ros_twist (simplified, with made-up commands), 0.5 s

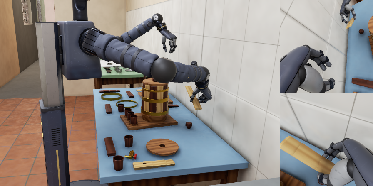R 592 -246 165, -16 57 -80, 98 -1 -20, 32, tips 15 24 124, 24 72 125, 6 71 125, -10 42 56, -22 42 51. L 634 127 387, 7 4 -100, -36 93 1, 27, tips 15 -26 124, 24 -68 125, 6 -68 125, -10 -41 66, -21 -39 60. Base. Camera -213 -1278 559, 40 87 -27, 91 -41 2

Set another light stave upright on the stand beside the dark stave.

right_twist: {linear: {x: -0.024, y: 0.211, z: 0.128}, angular: {x: 1.00, y: 0.18, z: 0.27}}
right_gripper: {position: 0.018}
right_thumb: {thumb_x: 0.000, thumb_y: 0.000, thumb_z: 0.000}
right_index: {index_x: 0.000, index_y: 0.000, index_z: 0.000}
right_middle: {middle_x: 0.000, middle_y: 0.000, middle_z: 0.000}
right_ring: {ring_x: 0.000, ring_y: 0.000, ring_z: 0.000}
right_little: {little_x: 0.000, little_y: 0.000, little_z: 0.000}
left_twist: {linear: {x: -0.056, y: -0.193, z: 0.073}, angular: {x: -0.12, y: 0.29, z: 0.10}}
left_gripper: {position: 0.027}
left_thumb: {thumb_x: 0.000, thumb_y: 0.000, thumb_z: 0.000}
left_index: {index_x: 0.000, index_y: 0.000, index_z: 0.000}
left_middle: {middle_x: 0.000, middle_y: 0.000, middle_z: 0.000}
left_ring: {ring_x: 0.000, ring_y: 0.000, ring_z: 0.000}
left_little: {little_x: 0.000, little_y: 0.000, little_z: 0.000}
cmd_vel: {linear: {x: 0.000, y: 0.000}, angular: {z: 0.000}}
